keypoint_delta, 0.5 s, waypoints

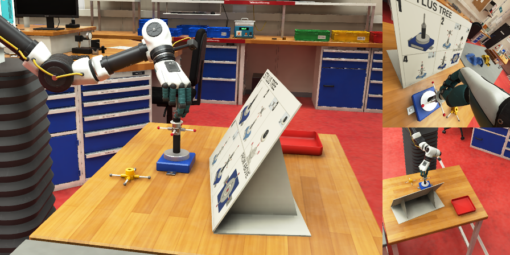R -28 285 1136, 1 100 -1, 48 -1 -88, 0, tips 27 51 117, 23 55 124, 4 57 124, -10 43 56, -22 41 51. Base. Camera 437, 0 28 96, 100 -2 0

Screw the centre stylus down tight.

R497500503477500539519501462t486463507i501518502m502519501r500498509l501498506 B500500500
